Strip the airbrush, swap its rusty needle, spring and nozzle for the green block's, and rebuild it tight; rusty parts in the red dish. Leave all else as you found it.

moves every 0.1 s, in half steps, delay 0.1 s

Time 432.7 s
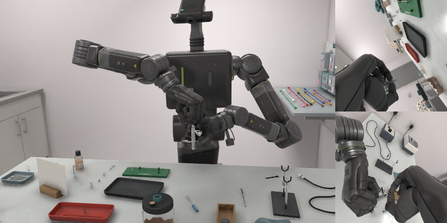C514 R516572481506600498592494462000t517539606i519551608m507544570r490541562l479540556e425515530 L515589480463524410593500462000t518465606i519445608m507455563r490457556l478458551e616605548

hold
R500500504500502500500
R500500504500512500500
R499498503500524500500
R499498503500542500500
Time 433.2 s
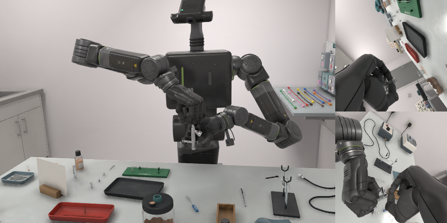C514 R516572481506600498590494457000t517539606i519552608m507544570r490541562l479540556e425514530 L515589480463524410593500462000t518465606i519445608m507455563r490457556l478458551e616605548

R499498503500556500500
R500498504500564500500e525446511
R500498504500566500500
R499498503500566500500
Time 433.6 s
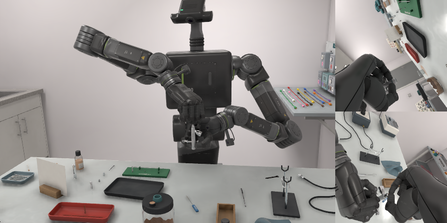C514 R516572481504600496567494426000t517539606i519551608m507544570r490541562l479540556e428504533 L515589480463524410593500462000t518465606i519445608m507455563r490457556l478458551e616605548

R498498501500568500500
R500498500500562500500
R501498502500546500500
R502498504500528500500
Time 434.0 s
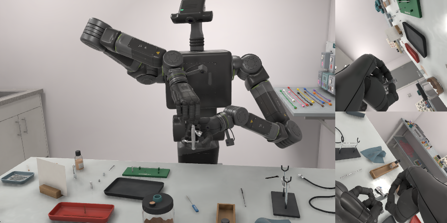C514 R515572481502600494529494404000t517539606i519551608m507544570r490541562l479540556e435498531 L515589480463524410593500462000t518465606i519445608m507455563r490457556l478458551e616605548

hold
R499498503
hold
hold
